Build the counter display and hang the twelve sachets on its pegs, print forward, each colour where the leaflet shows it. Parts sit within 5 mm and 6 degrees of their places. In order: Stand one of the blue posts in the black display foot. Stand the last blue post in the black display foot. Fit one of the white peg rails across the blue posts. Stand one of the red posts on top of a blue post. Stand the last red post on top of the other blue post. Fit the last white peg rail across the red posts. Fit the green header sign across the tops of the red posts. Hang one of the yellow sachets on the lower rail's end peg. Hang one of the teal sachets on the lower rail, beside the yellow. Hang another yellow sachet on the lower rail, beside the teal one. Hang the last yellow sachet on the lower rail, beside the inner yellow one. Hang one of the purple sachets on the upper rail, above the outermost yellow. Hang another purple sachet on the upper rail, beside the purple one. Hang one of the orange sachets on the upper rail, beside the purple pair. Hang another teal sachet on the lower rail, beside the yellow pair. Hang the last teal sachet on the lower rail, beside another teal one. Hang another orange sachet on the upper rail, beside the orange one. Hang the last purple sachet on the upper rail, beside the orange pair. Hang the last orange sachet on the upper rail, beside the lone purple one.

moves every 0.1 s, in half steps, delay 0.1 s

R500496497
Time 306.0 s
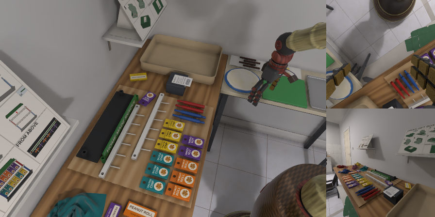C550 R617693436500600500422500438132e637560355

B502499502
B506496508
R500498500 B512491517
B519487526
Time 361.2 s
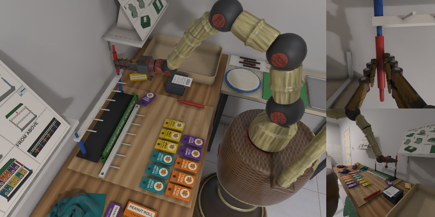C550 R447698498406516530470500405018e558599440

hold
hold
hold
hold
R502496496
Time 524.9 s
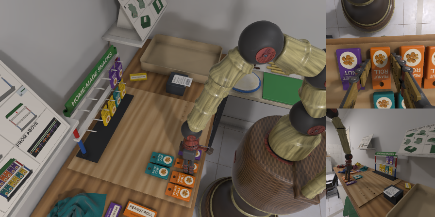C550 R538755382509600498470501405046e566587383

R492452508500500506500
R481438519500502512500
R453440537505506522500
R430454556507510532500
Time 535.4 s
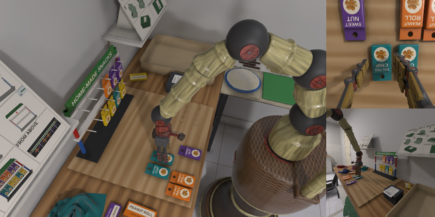C550 R509748393509600498473500404058e560590389

R504536500
R504532500
R504520500
hold
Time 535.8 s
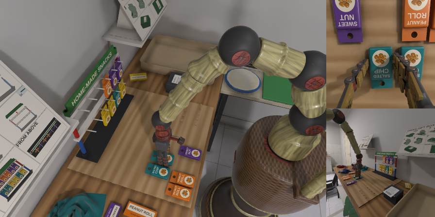C550 R509756392509600497472500404058e556595389

hold
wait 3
R502498502500500500486
hold
hold
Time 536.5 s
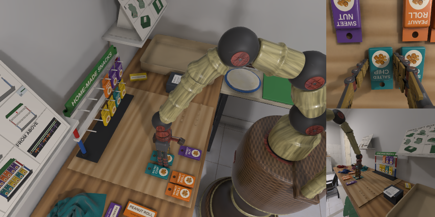C550 R509756392509600497472500404058e555595389

hold
hold
hold
hold
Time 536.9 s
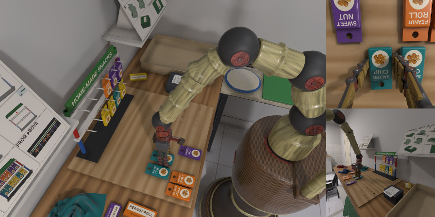C550 R509756392509600497472500404052e555595389

hold
hold
R502498500
R502492500
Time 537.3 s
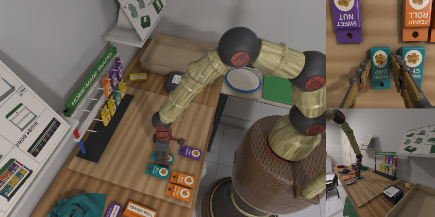C550 R509756392509600497472500404045e555595389

R502482500
R498464502500500502500
R492444504502500508500
R478440511504500516500
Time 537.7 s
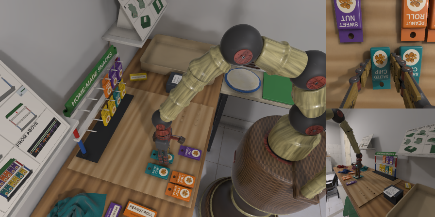C550 R508750392507600498472500404045e559591389

R464452515505500526500
R451470519507500534500
R437478524507500544500
R427480526508500552500
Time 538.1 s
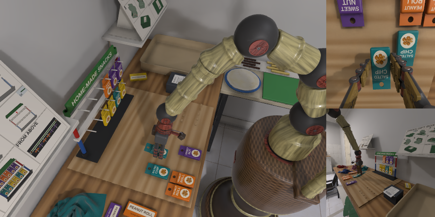C550 R499743396485599502472498404045e565586389

R421476528508498556500
R423476528508498556500
R423476530510500558500
R423476532512500558500
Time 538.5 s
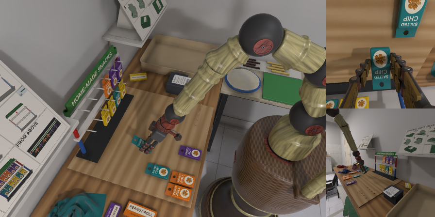C550 R483739401449586507475493403045e568587390

R423476532512500558500
R421478530512500556500
R421480530514502556500
R425480530516504556500
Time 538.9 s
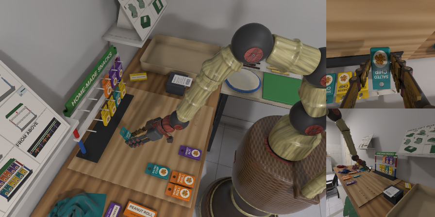C550 R466735407421560513478491403045e563597392

R429480530518510554500
R433482530517514550500
R437488528517514546500
R445494524515510540500
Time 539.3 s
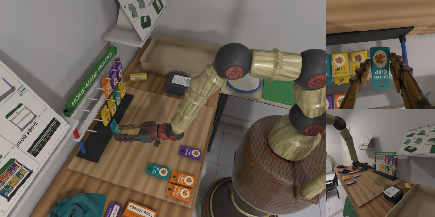C550 R452732412408529524473494404045e553614391

R451502521511508532500
R460504517507506524500
R474504513504504516500
R486502506504502510500
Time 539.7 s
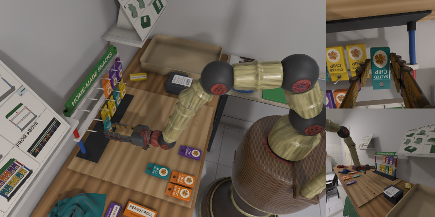C550 R443734416405512530470495405045e547627391

hold
hold
hold
hold
R494498504
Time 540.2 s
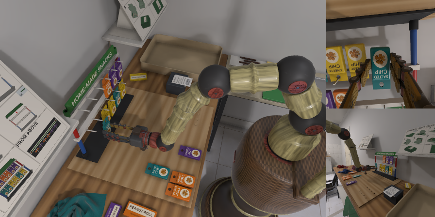C550 R442734416405509530470495405045e546629391

R486500506
R474502511500498500500
R468506513
R468504515
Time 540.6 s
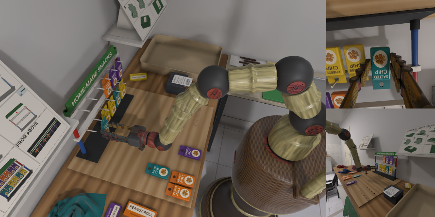C550 R438735417405510529470495405045e545632392

R474502511
R484502506
R490502504
hold
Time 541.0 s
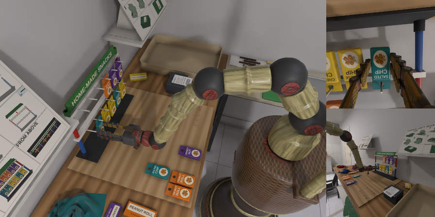C550 R433736419405510529470495405045e543634393

hold
hold
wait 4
R502494502
Re476500501
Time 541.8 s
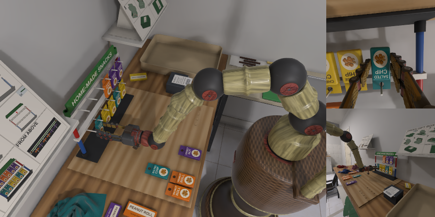C550 R432736419405510529470495405045e543634393

hold
hold
R504498500500500500513
hold
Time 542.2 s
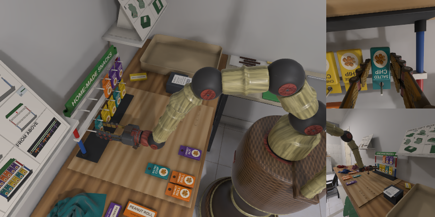C550 R432736419405510529470495405045e542634394

hold
hold
hold
hold
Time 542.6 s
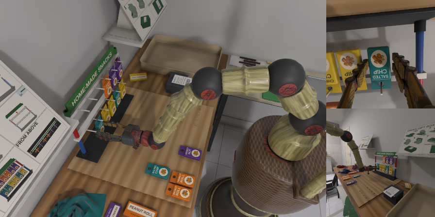C550 R432736419405510529470496405058e542634393

hold
R504502502498500496500
R506508500496500492500
R510518500494500484500
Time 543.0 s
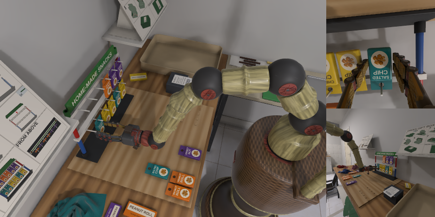C550 R433737419405512529470495405058e542633393

R514528498493500476500
R526526495491502472500
R536516489489500470500
R552496482487496468500
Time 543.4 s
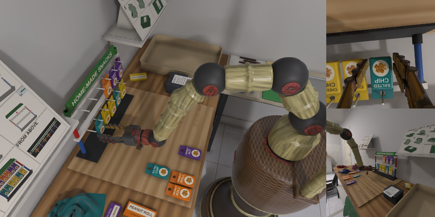C550 R436743418408528529469495405058e543629393

R563476478485492464500
R573472466479486461500
R581478454477484457500
R588488445477488451500
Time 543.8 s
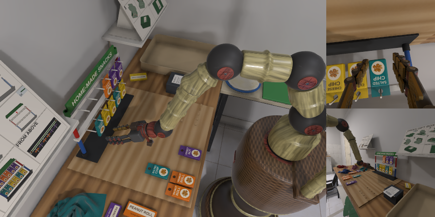C550 R449740412417552518474491404058e551611393

R590492439480496447500
R592496435484498446500
R594500433486498444500
R594502435486500444500
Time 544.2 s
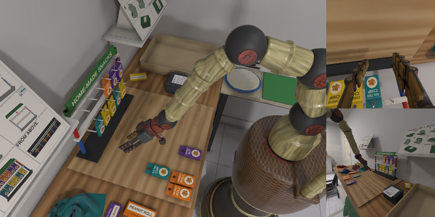C550 R469739398443582506473489404058e562592389

R590500437488500446500
R592506437492500446500
R592506435494498446500
R586508441494500448500
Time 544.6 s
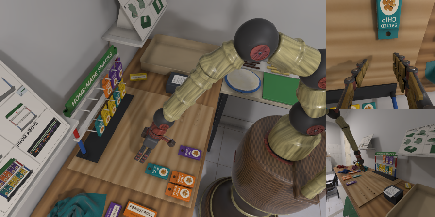C550 R487741386476597502470494405058e563587383

R576506448497498454500
R563506458497498462500
R549504467495498470500
R533502479493500480500
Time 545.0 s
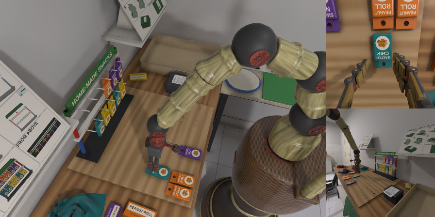C550 R500742377503600500470500405058e560588379

R520500487496500488500
R512500496498500494500
R506498498
hold
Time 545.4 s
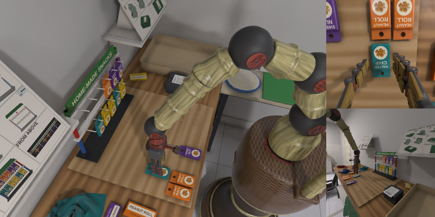C550 R503743375508600498470500405058e559589379

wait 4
R502498502
hold
hold
hold
R502504502
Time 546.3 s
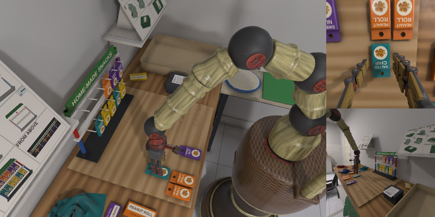C550 R502743375508600498470500405058e559589379

R504516502
R506532500
R506544500
R506546500
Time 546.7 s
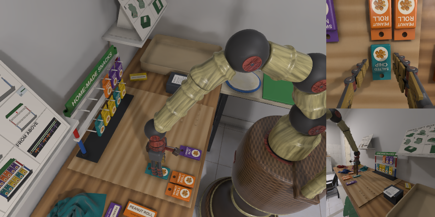C550 R503749375509600498470500405058e556593379

R506538500498500500500
R506524500
R504514500
hold
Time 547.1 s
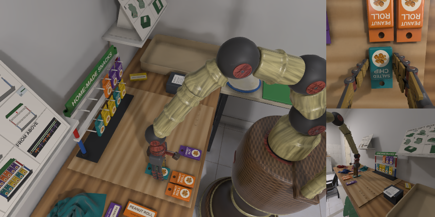C550 R503755375509600497470500405058e553597379

hold
hold
R504498502500500500486
hold
hold
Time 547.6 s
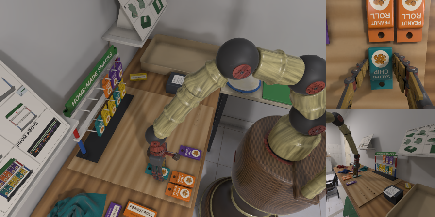C550 R504756375509600497470500405058e553597379

hold
hold
hold
hold
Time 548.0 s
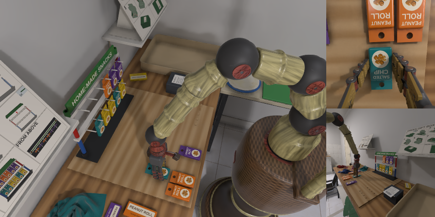C550 R504756375509600497470500405050e553597379

hold
R502496500
R502486500
R500472502500500502500
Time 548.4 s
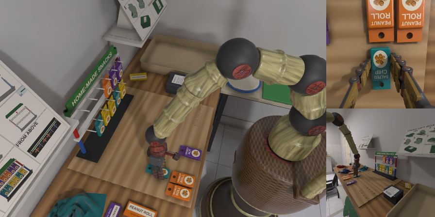C550 R504755375509600497470500405045e553597379

R494452504502500506500
R486440508502500512500
R470446513503498522500
R457460519503498532500
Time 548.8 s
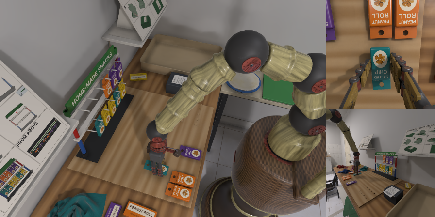C550 R500746376500600498471499404045e560589379

R441474524503498542500
R429476528503498550500
R423478530504498554500e508496514
R423476530504496558500
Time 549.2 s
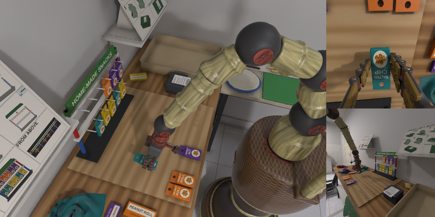C550 R487742381470595500473492404045e564586381

R421476530504496558500
R423476534506496558500
R421476536508498558500
R423476534510498560500
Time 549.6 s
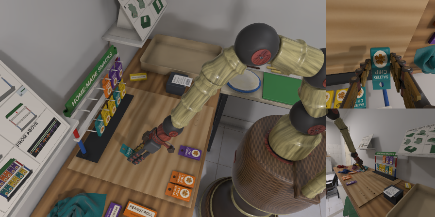C550 R470737387436577502480486403045e564591384

R423478532514502558500
R425478532516504556500
R429480532520512553500
R435482532521520549500
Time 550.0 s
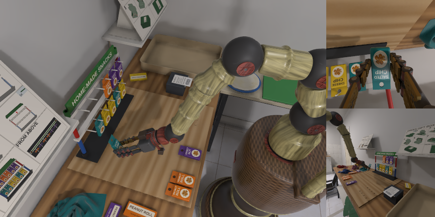C550 R455734393412547510483489402045e556604385

R441486528519522545500
R445488526517520540500
R451498523513514534500
R455502519511510528500
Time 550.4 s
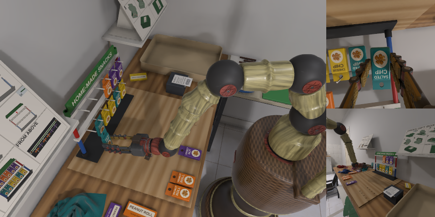C550 R443732398406520526472494404046e548620381

R466506515509506520500
R478504511506504512500
Re468522499
R500498502
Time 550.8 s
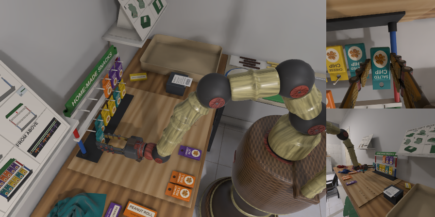C550 R437734400405510529470495405045e544629381

hold
hold
hold
R494498504500500502500
R484500506
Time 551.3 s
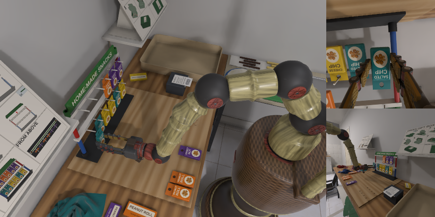C550 R437734400405510529470495405045e543629381

R474502511
R468504513
R468506513
R472504509
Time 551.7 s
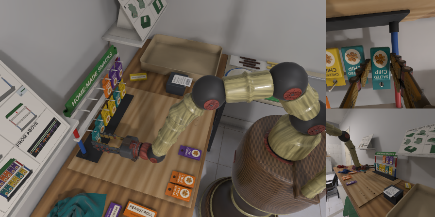C550 R430735403405509530470495405045e540633382

R482502507
R490500504
hold
hold
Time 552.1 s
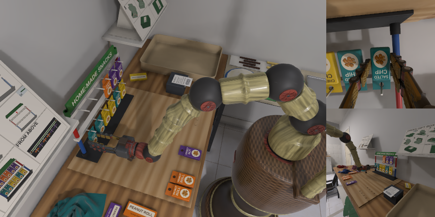C550 R427736403405509529470495405045e539635383

R502496502
hold
hold
R502496500500500500513
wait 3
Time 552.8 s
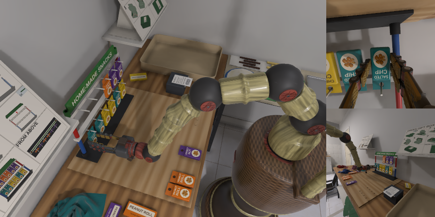C550 R427737403405509529470495405045e539635383

hold
hold
hold
hold
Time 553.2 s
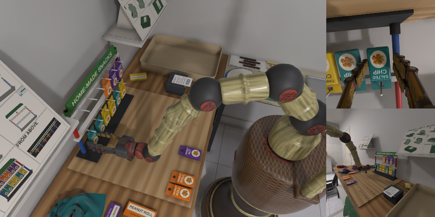C550 R427736403405509529470495405059e539635383

R504498502498500498500
R504504502498500494500
R508514500496500488500
R512528498493500478500
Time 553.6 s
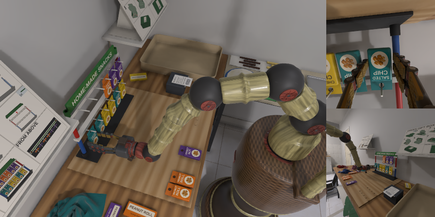C550 R428738403405514529470495405059e539634383

R520530495491500472500
R532522491491500470500
R546506487489498470500
R554484484487494470500
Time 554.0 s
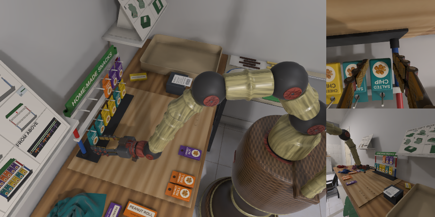C550 R433743401410533528469495405059e542625382

R561474480483486470500
R569476476477476471500
R587486471475478467500
R607490465477486461500
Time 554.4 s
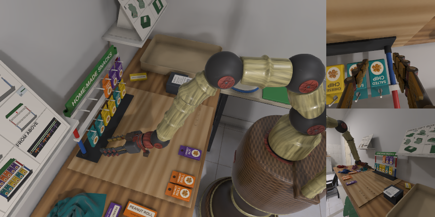C550 R447740396416554511479488403059e551608386

R623494454483494454500
R631494450487498452500
R635496450489502450500
R637498450488502448500
